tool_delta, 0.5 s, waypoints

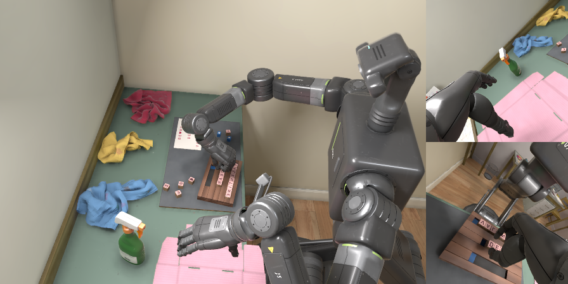R 112 954 842, 2 100 -1, 97 -2 -24, 12, tips 15 28 123, 16 65 126, 6 45 65, -10 42 57, -22 42 52. L 51 738 411, 0 100 0, 98 0 -22, 96, tips 15 12 123, 21 -106 124, 4 -106 125, -13 -107 122, -28 -104 102. Base. Camera 1014, 6 70 71, 100 -8 0

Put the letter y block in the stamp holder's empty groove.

R632486487502501479501t500499501i499501500m500499508r500499508l501498506 L500500500500500500500 B500500500
